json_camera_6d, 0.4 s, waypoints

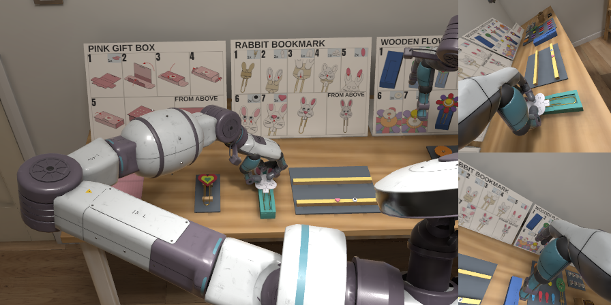R 469 -140 1254, 1 73 68, 17 -67 72, 119, tips 21 -14 152, 30 130 154, 6 130 155. L 94 75 1403, 1 73 68, -93 26 -27, 3, tips 24 -41 133, 26 -75 135, 9 -54 89. Base. Camera 1049, -1 -73 -68
{"right": {"position": [0.469, -0.140, 1.254], "rotation": [-0.985, -0.109, 0.132, 0.170, -0.672, 0.720], "gripper": 0.119, "thumb": [0.021, -0.014, 0.152], "index": [0.030, 0.130, 0.154], "middle": [0.006, 0.130, 0.155]}, "left": {"position": [0.094, 0.075, 1.403], "rotation": [0.376, 0.626, -0.683, -0.926, 0.263, -0.269], "gripper": 0.003, "thumb": [0.024, -0.041, 0.133], "index": [0.026, -0.075, 0.135], "middle": [0.009, -0.054, 0.089]}, "base": [0.000, 0.000, 0.000]}

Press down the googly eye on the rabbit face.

{"right": {"position": [0.469, -0.140, 1.254], "rotation": [-0.985, -0.109, 0.132, 0.171, -0.672, 0.721], "gripper": 0.119, "thumb": [0.021, -0.014, 0.152], "index": [0.030, 0.130, 0.154], "middle": [0.006, 0.130, 0.155]}, "left": {"position": [0.094, 0.078, 1.407], "rotation": [0.376, 0.626, -0.683, -0.926, 0.262, -0.270], "gripper": 0.003, "thumb": [0.024, -0.041, 0.133], "index": [0.026, -0.075, 0.135], "middle": [0.009, -0.054, 0.092]}, "base": [0.000, 0.000, 0.000]}
